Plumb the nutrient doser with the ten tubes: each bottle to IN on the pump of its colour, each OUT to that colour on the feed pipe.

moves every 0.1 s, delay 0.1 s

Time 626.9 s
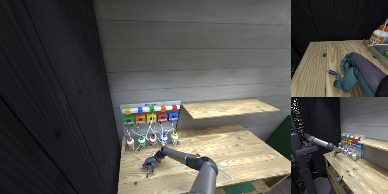C528 R503743359482585450406500533013t517527606i517567608m506544574r490541566l479539560e586651322

Re495486510
R499502496e494485511
R497512487e495492507
R496520479e497504501
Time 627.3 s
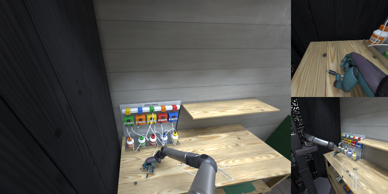C528 R503743359482585450406500534013t517527606i517567608m506544574r490541566l479539560e585648324

R496521480e498509498
R498517487e498512497
R499511494
hold
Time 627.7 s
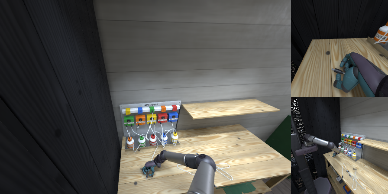C528 R502749353482585450406500534013t517527606i517567608m506544574r490541566l479539560e584649324

R500502499
hold
Rt501505500i501495500
hold
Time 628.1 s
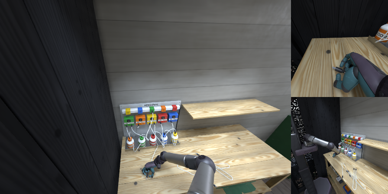C528 R502751353482585450406500534013t517527606i517567608m506544574r490541566l479539560e584650324

Rt500504500i500495500
Rt500502500i500495500
Ri501495500
Rt500502500i501495500
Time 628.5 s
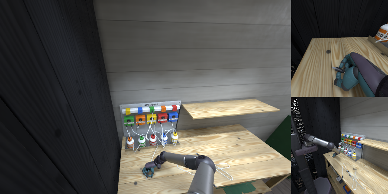C528 R502751353482585450406500534005t518532606i518561608m506544574r490541566l479539560e584650324

Ri500500499
Rt501505498i501494497m500500499r500500499l500500499
Rt502514493i503486492m500500497r500500497l501500498
Rt502521487i504479486l501500497
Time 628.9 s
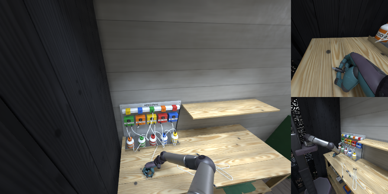C528 R502751353482585450406500534003t518533606i518559608m506544574r490541566l478539559e584650324

Rt502521487m500500497r500500497
R500498500i505480486m500500497r500500497l501500497
R501495502m500500497
R502491505m500500497r500500497l500500498
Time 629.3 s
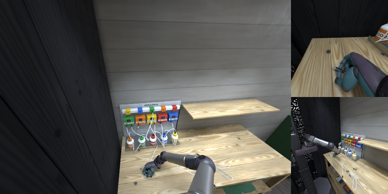C528 R502751353482585450406500534001t518535606i519557607m506544570r490540562l479539556e584650324

R503484508m500500497r499500497l500500498
R504473510
R503467509m500500497r500501497l500501498
R503474505
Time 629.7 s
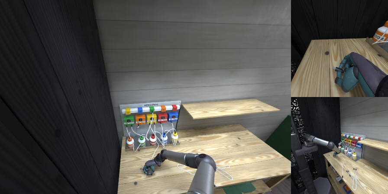C528 R503746355482585450406500534000t518535606i518557608m506544567r490540559l479539554e584647325

R501485501m500500497r500501498l500501498
hold
hold
Rm500501499r500501499l500501499
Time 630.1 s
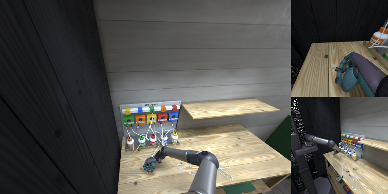C528 R503739357482585450406500534000t518535606i518557608m506544564r490541557l479540552e586642325

hold
R498487501498502500500
R495470503496505500500
R493459505493510501500
R492460507490514501500
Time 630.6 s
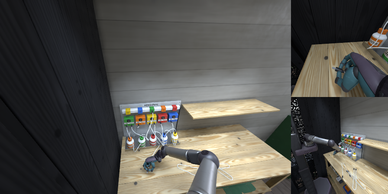C528 R503736357481584449407500536001t518535606i518557608m506545563r490542556l478541551e586639325

R491465509488517502500
R489468511486519502500e504486499
R489469512486520502500e504488498
R488470511485520502500
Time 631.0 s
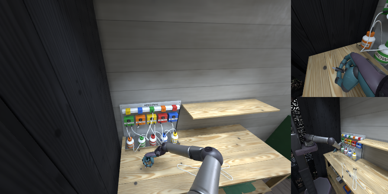C528 R499723360470577443414504551001t518535606i518557608m506545563r490542556l478541551e588632325

R489470512486520502500
R488471513486520502500
R487471514486520501500
R487472514486520501500
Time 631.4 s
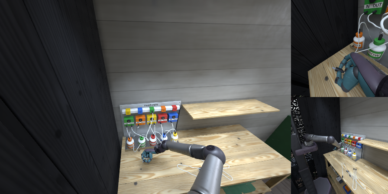C528 R495713364455566440428513568001t518535606i518557608m506545563r490542556l478541551e589628325

R487473514486520502500
R487473514486520502500
R487473515486520502500
R486473515486520502500
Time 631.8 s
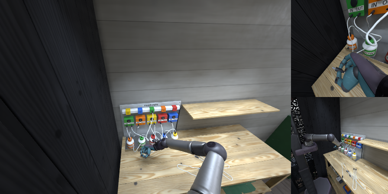C528 R490704369440555442445524580001t518535606i518557608m506545563r490542556l478541551e589621326

R486473515486520502500
R486474515486520502500
R485474515486520502500
R486474516486520502500
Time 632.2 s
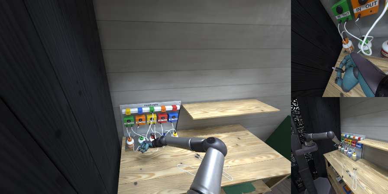C528 R484695375426545449464537586001t518535606i518557608m506545563r490542556l478541551e586613327

R485474516486520502500
R486475517486519502500
R485476517485519501500
R485476517485520501500
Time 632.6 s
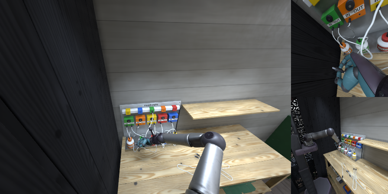C528 R479686381415536461483551584001t518535606i518557608m506545563r490542556l478541551e582604328

R485475517486520501500
R485476517486520502500
R485476518486520502500
R485476519486520502500
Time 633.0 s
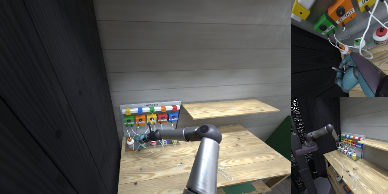C528 R474678388407529476501565576001t518535606i518557608m506545563r490542556l478541551e574593330

R485477520486520501500
R485477519486519501500
R485477520486519501500
R485477521486520501500
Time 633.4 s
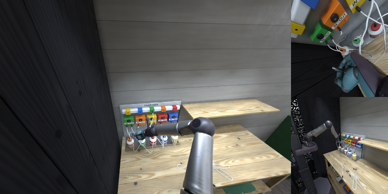C528 R469670396403525494516577562001t518535606i518557608m506545563r490542556l478541551e562581330

R485478521486520502500
R485478522486520502500
R485479522486520502500
R485479524486520501500
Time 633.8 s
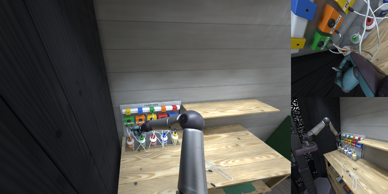C528 R464663404404523512526586544001t518535606i518557608m506545563r490542556l478541551e546571328

R486480524486520501500
R486481525486520501500
R486482527487519502500
R486483530488518502500
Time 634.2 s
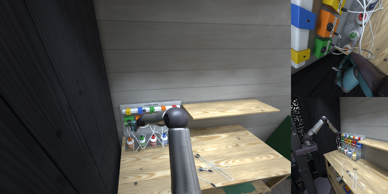C528 R459657413408526530533592522001t517535606i518557608m506545563r490542556l478541551e528565325

R486484540491514501500
R486485551
R490489545498504500500
R495494527
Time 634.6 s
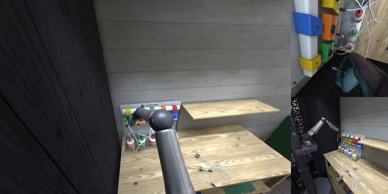C528 R454652427414529542534594506001t517535606i518557608m506545563r490542556l478541551e514570327

hold
hold
hold
hold
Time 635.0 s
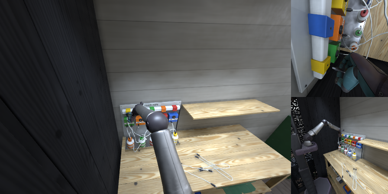C528 R452650433414529542534594505001t517535606i518557608m506545563r490542556l478541551e511575329

hold
hold
R503498499
hold
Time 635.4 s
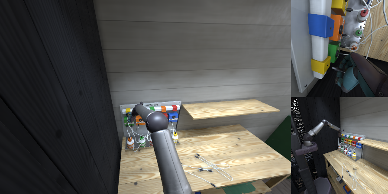C528 R452650433414529543534594505001t517535606i518557608m506545563r490542556l478541551e511575329

hold
R502499498
hold
hold
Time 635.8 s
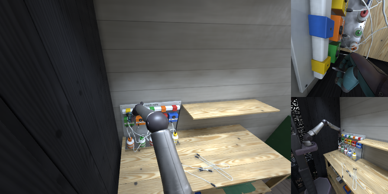C528 R453650434414529543534594505001t517535606i518557608m506545563r490542556l478541551e512575329

hold
hold
hold
hold
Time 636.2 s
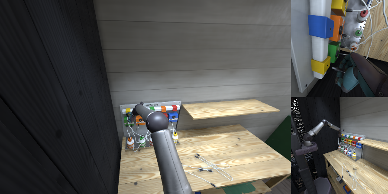C528 R453650433414529543534594505001t517535606i518557608m506545563r490542556l478541551e512575329

hold
hold
hold
R501500503497497500500
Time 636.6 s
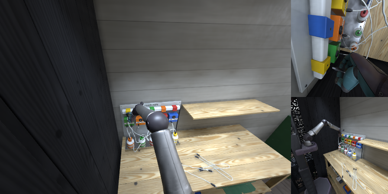C528 R453650433414529543534594505001t517535606i518557608m506545563r490542556l478541551e512575329

R500500507495495500500
R500501512494493499500
R501501511494493499500
R501501509
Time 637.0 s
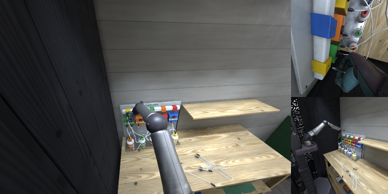C528 R452651435412531537534594502001t517535606i518557608m506545563r490542556l478541551e512580332

R501500507498497500500
R501499505
R501498504
R502498504499501500500
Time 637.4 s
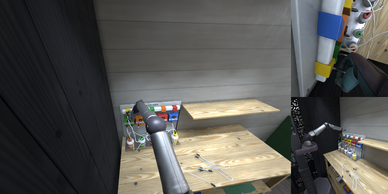C528 R452651438411533532535594500001t517535606i518557608m506545563r490542556l478541551e511587336

R502498505497502500500
R501497506495502500500
R501496507495502500500
R501498506496502500500
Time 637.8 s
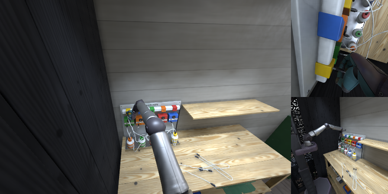C528 R452651440412534532535594497001t516535606i518557608m506545563r490542556l478541551e511590338

R501497505498501500500
hold
hold
R501498502500500500500
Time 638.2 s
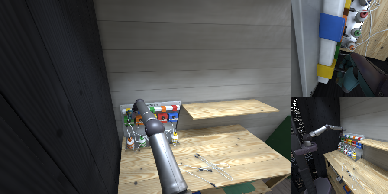C528 R452651441412536532535593493001t515536605i518557608m506545563r490542556l478541551e510594339

hold
hold
hold
hold
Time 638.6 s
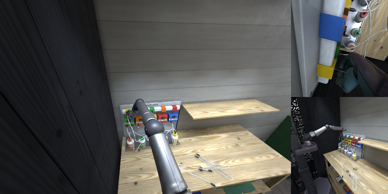C528 R452651441412536532535593492001t515536605i518557608m506545563r490542556l478541551e510595339

hold
hold
R501498504501500500500t507524483i506475480r499501500
R501498504502500500500t507526482
Ri506474479l500501500
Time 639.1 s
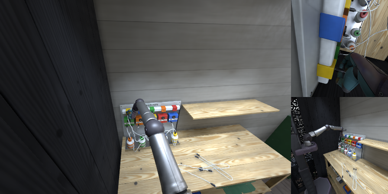C528 R452651441412536532535593492000t515536605i518557608m506545563r490542556l478541551e510595339

R502498504503499500500
R502500502507498501500
R503501499511496502500t506520487i505479485
R503500498510496502500t502507496i501492496
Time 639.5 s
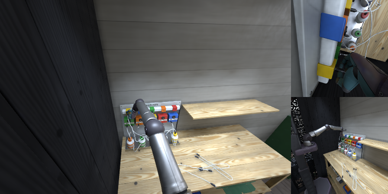C528 R452651441412535532535593495000t515536605i519557608m506545563r490543556l478542551e510593339

R503500498t500499500i500501500
Rt499497500i500503500
Rt499497501i500503500
R501499498t500498500
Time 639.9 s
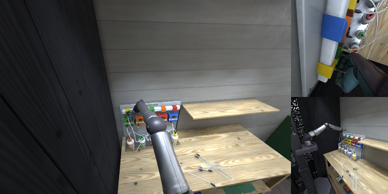C528 R452651440410531532534594504003t515534606i518559608m506545563r490543556l478542551e512588337

R501498497t500499499
R500498491501502501500
R499498485501504501500
R498498485501504501500t501501500i500501500m500499503r500499502l501498502
